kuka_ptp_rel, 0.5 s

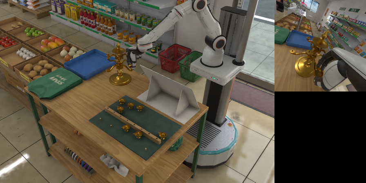R joints 27 27 101 -69 69 105, 517 -400 1006, 7 -12 -99, -49 -87 7, 36, tips 22 37 176, 34 95 178, 8 94 178, -14 61 80, -31 59 72. Torso joints 585. Base. Camera 1700 793 2041, -57 -55 -61, -69 73 -1

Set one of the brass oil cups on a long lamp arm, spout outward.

PTP_REL {A1 0.06, A2 0.04, A3 0.05, A4 -0.03, A5 -0.09, A6 0.07}
GRIP(42.1)
SET_thumb({thumb_x -0.9, thumb_y -10.2, thumb_z 1.8})
SET_index({index_x 1.0, index_y 7.3, index_z 1.1})
SET_middle({middle_x 0.0, middle_y 7.0, middle_z 1.4})
